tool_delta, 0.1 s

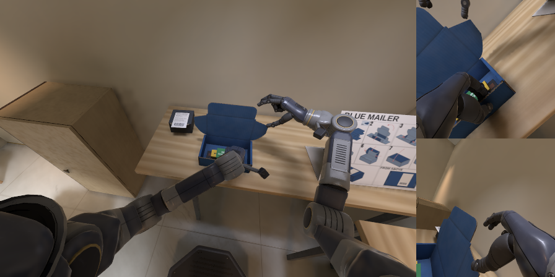R 227 405 481, -69 65 33, -40 -72 57, 78, tips 15 0 125, 24 93 125, 7 93 125, -10 40 66, -22 39 60. L 120 581 357, 3 99 10, -35 10 -93, 0, tips 16 -38 123, 24 -51 125, 7 -49 123, -10 -43 56, -22 -42 51. Base. Camera 630, 0 75 66, 100 0 0

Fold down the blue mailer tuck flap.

R513509526499500498498t501502500i500499500m500499500r500500499l500500500 L500500500500500500501t503469483i494518491m497513492r500500500l501501501 B500500500
